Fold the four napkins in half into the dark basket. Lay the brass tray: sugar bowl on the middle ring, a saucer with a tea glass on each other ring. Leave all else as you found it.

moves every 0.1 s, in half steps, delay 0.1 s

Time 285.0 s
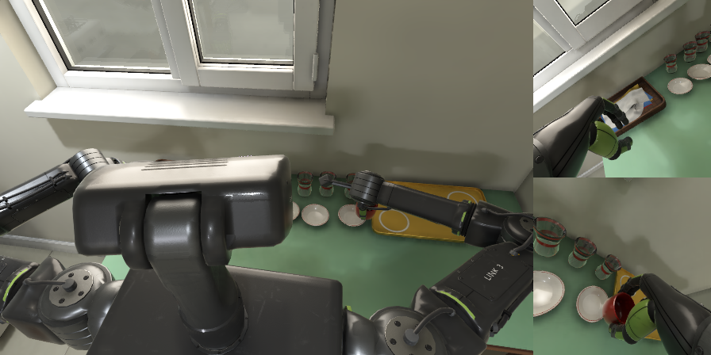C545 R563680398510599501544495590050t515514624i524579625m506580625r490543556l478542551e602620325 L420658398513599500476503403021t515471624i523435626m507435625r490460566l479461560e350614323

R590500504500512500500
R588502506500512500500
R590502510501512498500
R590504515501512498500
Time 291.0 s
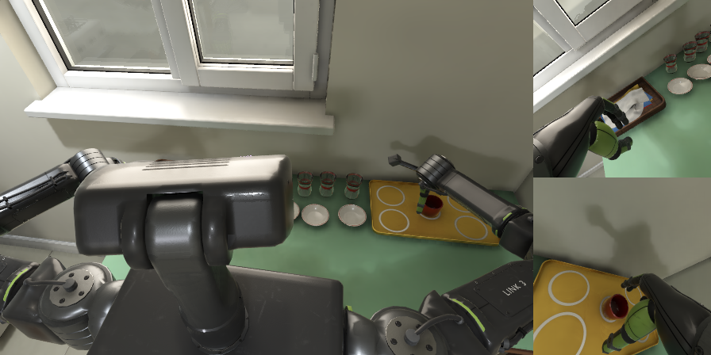C545 R605681406507600500564496577096t515489623i524604625m506605625r490540566l479539560e607619314 L420658398512599500476503403021t515471624i523435626m507435625r490460566l479461560e350613323

R428496485503504508500
R424498486505506510500
R420504488505506510500
R416508490505504510500
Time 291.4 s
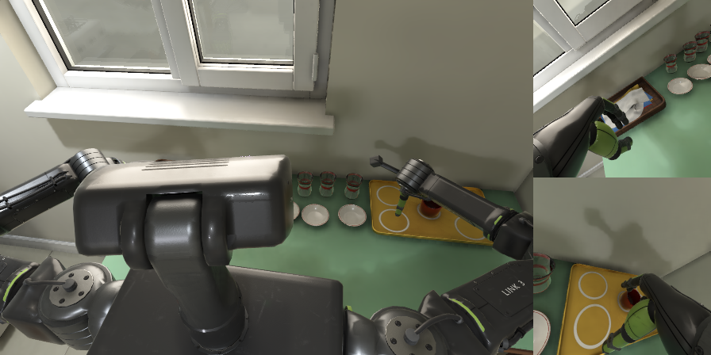C545 R589680403501600504567496574096t515489623i524604625m506605625r490540566l479539560e607620315 L420658398512599500476503403021t515471624i523435626m507435625r490460566l479461560e350613323

R416510493505504510500
R420512494505504510500e481506534
R426516496503504508500
R433518500503504508500
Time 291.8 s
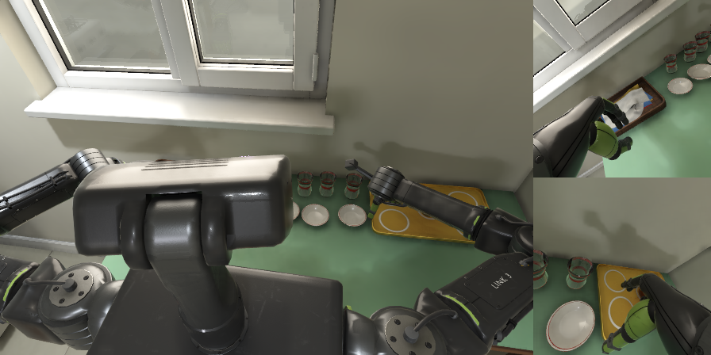C545 R571683402494600508570499572096t515489623i524604625m506605625r490540566l479539560e604622321 L420658398512599500476503403021t515471624i523435626m507435625r490460566l479461560e350614323

R442520502
R452520506
R463520505502500501500
R475518504
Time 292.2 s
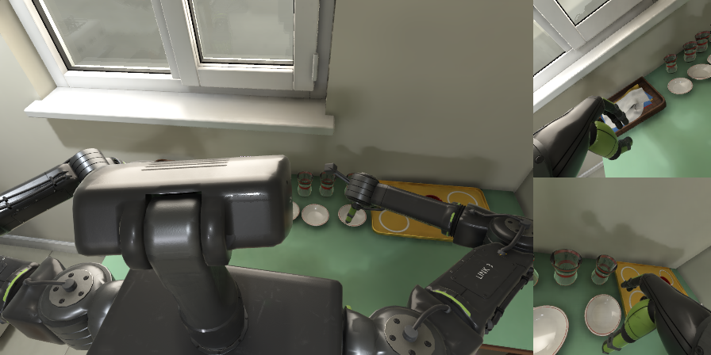C545 R557687403491599509571500570096t515489623i524604625m506605625r490540566l479539560e599625328 L420658398513599500476503403021t515471624i523435626m507435625r490460566l479461560e350614323

R487510502
hold
hold
hold
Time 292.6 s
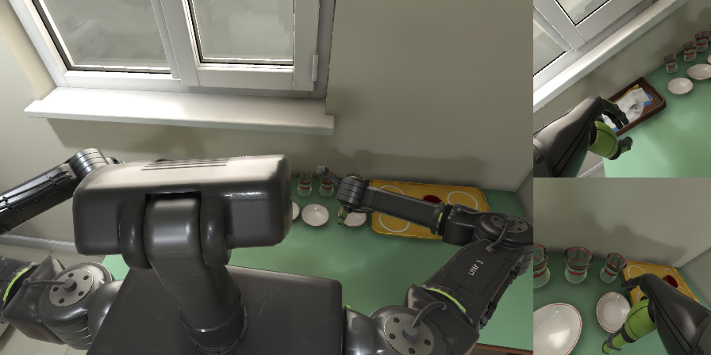C545 R554690404490599510571500570096t515489623i524604625m506605625r490540566l479539560e596627331 L420658398513599500476503403021t515471624i523435626m507435625r490460566l479461560e350614323

hold
hold
R503498497
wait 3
R503508500
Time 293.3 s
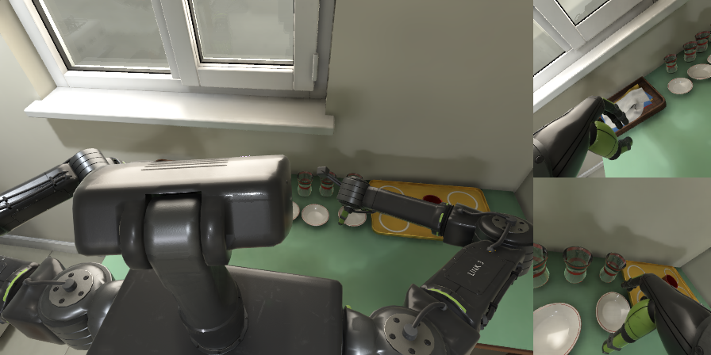C545 R554690404490599510571500570096t515489623i524604625m506605625r490540566l479539560e597627330 L420658398513599500476503403021t515471624i523435626m507435625r490460566l479461560e350614323

R503516500
R503524500501500498500
R504526501
R504524501
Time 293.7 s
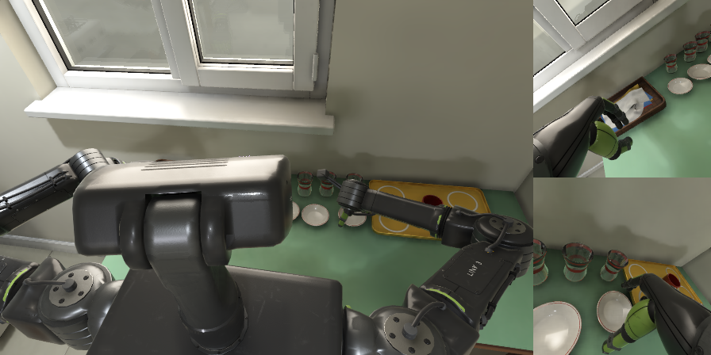C545 R554693404490599510571500570096t515489623i524604625m506605625r490540566l479539560e596629331 L420658398513599500476503403021t515471624i523435626m507435625r490460566l479461560e350614323

R503518500
R501510498
hold
hold
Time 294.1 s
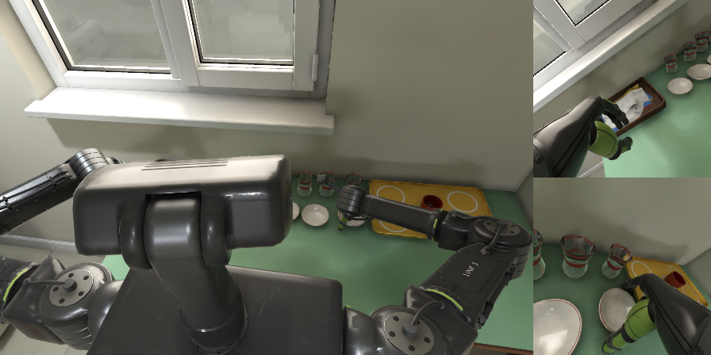C545 R555698404491599510571499570096t515489623i524604625m506605625r490540566l479539560e595631331 L420658398513599500476503403021t515471624i523435626m507435625r490460566l479461560e350614323

hold
Rt500508501i500496500m500495500
Ri500496500
Ri500497500m500495500
Rt500505500i500501499m500495500
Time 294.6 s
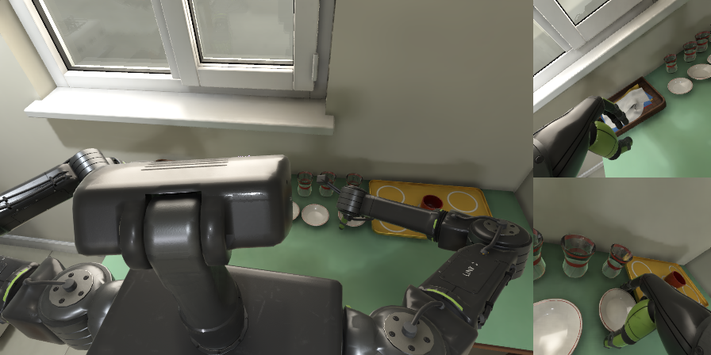C545 R555698404491599510571499570087t515496624i523597627m506601625r490540566l479539560e595631331 L420658398513599500476503403021t515471624i523435626m507435625r490460566l479461560e350614323

Rt500504500i500507498m500495500
Rt500499500m500495500
Rt500498500m500495500
Rm500495500
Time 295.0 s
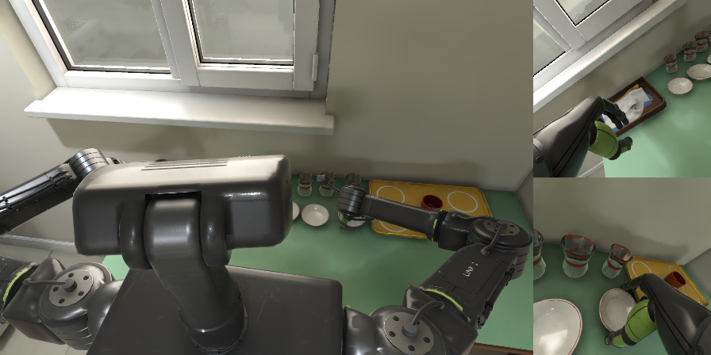C545 R555698404491599510571499570084t515498624i523600626m506595625r490540566l479539560e595631331 L420658398513599500476503403021t515471624i523435626m507435625r490460566l479461560e350614323

Rm500495500
Rm500495500
Rm500495500
Rm500495500
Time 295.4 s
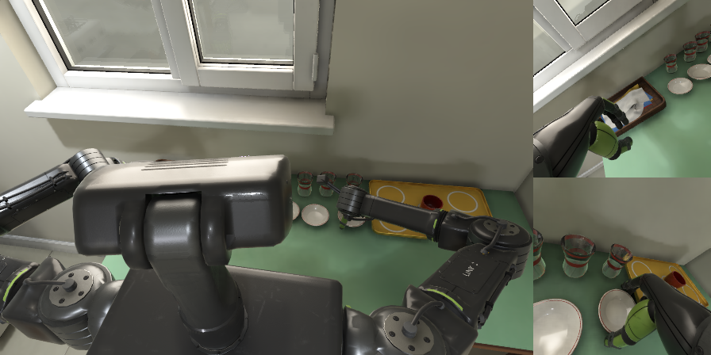C545 R555698404491599510571499570083t515497624i523601626m506589625r490540566l479539560e595631331 L420658398513599500476503403021t515471624i523435626m507435625r490460566l479461560e350614323

Rt500501500m501500500
Rt500507501i500499500m500498500r500500499l500501499
Rt501514502i500497501m500496500r500500497l501500497
Rt501516501i500496501m500493499
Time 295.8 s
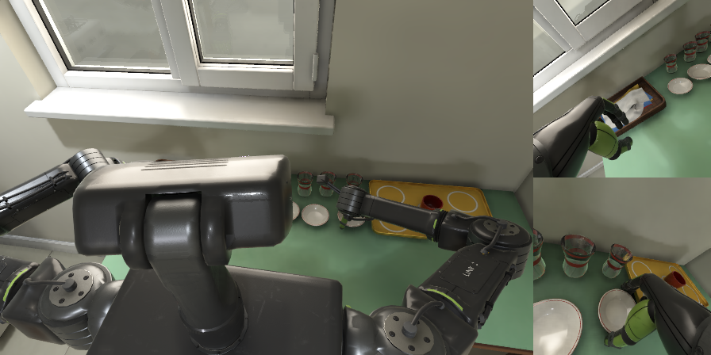C545 R555698404491599510571499570079t515499625i523599626m506587625r490540565l478539559e595631331 L420658398513599500476503403021t515471624i523435626m507435625r490460566l479461560e350614323

Rt500512501i500497501m500493499r500500497l501501497
Rt500510500i500495501m500492499r500500497l501501497
Ri500494501m500491499
Rm500492499r500500497l500500498
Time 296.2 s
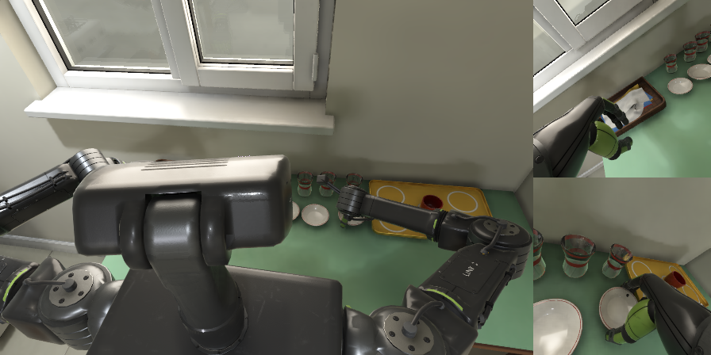C545 R555698404491599510571499570074t515503625i523598627m506586625r490540561l479540555e595631331 L420658398513599500476503403021t515471624i523435626m507435625r490460566l479461560e350614323

Rt500511500m500492499l500500498
R503494497t500513500r500501497l500500498
R503486497
R501478498i500496501m500492499r500501498l500501498
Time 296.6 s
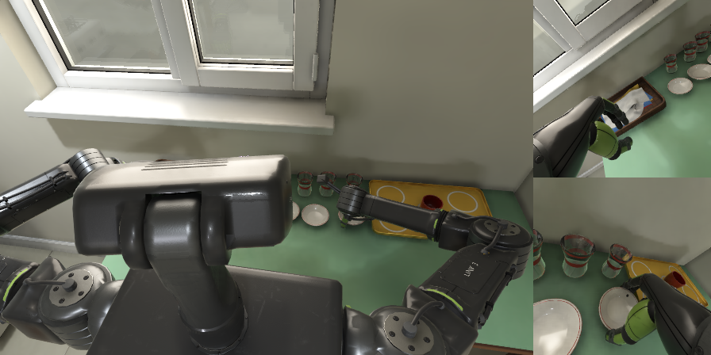C545 R555697404491599510571499570072t515503625i523597627m506585625r490540558l479540553e596630331 L420658398513599500476503403021t515471624i523435626m507435625r490460566l479461560e350614323

R503474500
R504474498
R503478497i499495501r499501499l500501499
R501484498
